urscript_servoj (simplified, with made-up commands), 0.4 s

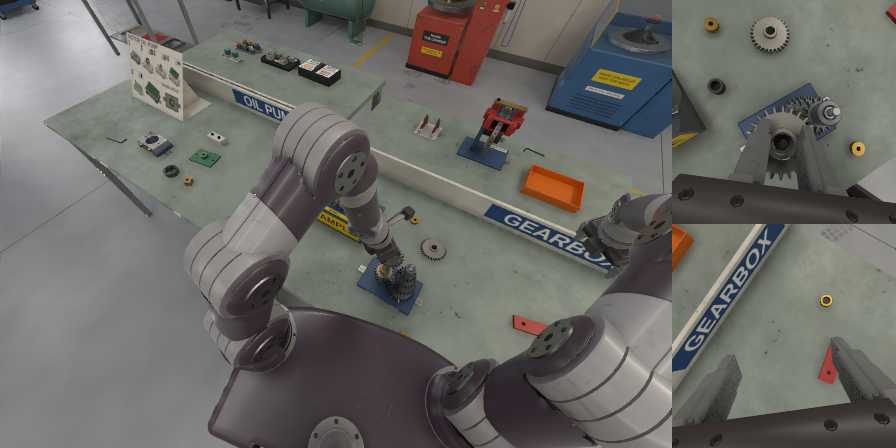R joints 30 17 39 74 -27 30 -128, 482 -488 1111, 23 -39 -89, -87 -49 -1, 94. L joints -26 14 34 116 120 15 33, 381 -22 1028, 26 -38 -89, -82 -58 1, 29. Torso joints 819. Base. Camera 10 20 1683, 52 17 -83, 31 -95 0
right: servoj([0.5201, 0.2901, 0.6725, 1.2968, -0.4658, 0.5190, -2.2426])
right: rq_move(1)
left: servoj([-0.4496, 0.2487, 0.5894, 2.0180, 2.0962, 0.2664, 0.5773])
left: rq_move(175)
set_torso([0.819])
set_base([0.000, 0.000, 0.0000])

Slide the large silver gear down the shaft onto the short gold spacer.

left: servoj([-0.4481, 0.2447, 0.6168, 2.0018, 2.1170, 0.2704, 0.5537])
left: rq_move(201)
set_base([0.000, 0.000, 0.0004])
